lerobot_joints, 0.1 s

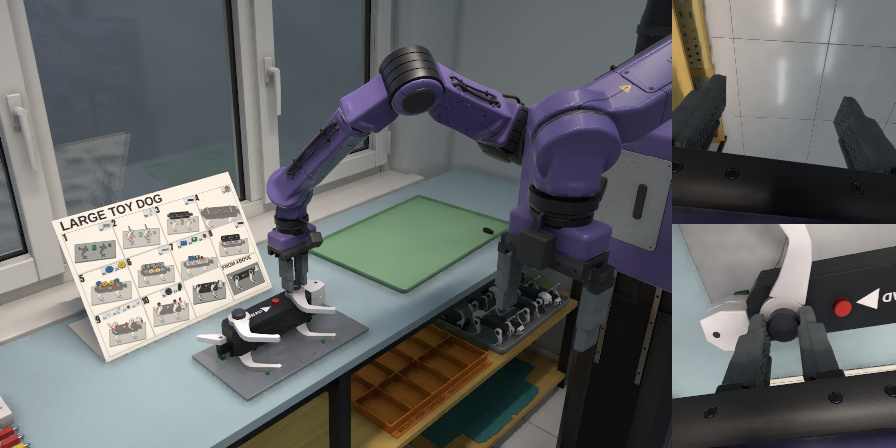R joints 121 -3 -41 102 71 -51 25, 434 -471 832, 0 0 -100, 99 14 0, 27. L joints 161 1 16 97 15 -77 39, 492 151 1087, 0 0 -100, 0 100 0, 94. Torso joints 726. Base. Camera 1026 476 1461, -54 -73 -41, -80 60 -1
{"right_j1.pos": 120.9, "right_j2.pos": -2.9, "right_j3.pos": -41.0, "right_j4.pos": 102.0, "right_j5.pos": 70.8, "right_j6.pos": -51.0, "right_j7.pos": 24.7, "right_grip.pos": 29, "left_j1.pos": 161.5, "left_j2.pos": 1.1, "left_j3.pos": 16.0, "left_j4.pos": 97.1, "left_j5.pos": 15.1, "left_j6.pos": -77.3, "left_j7.pos": 39.5, "left_grip.pos": 100, "t1.pos": 726.4, "forward.pos": 0.0, "left.pos": 0.0, "turn_left.pos": 0.0}

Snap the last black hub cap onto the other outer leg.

{"right_j1.pos": 120.2, "right_j2.pos": -2.4, "right_j3.pos": -40.6, "right_j4.pos": 101.5, "right_j5.pos": 71.0, "right_j6.pos": -50.3, "right_j7.pos": 24.3, "right_grip.pos": 0, "left_j1.pos": 161.4, "left_j2.pos": 1.1, "left_j3.pos": 16.0, "left_j4.pos": 97.0, "left_j5.pos": 15.1, "left_j6.pos": -77.3, "left_j7.pos": 39.5, "left_grip.pos": 100, "t1.pos": 726.4, "forward.pos": 0.0, "left.pos": 0.2, "turn_left.pos": 0.0}
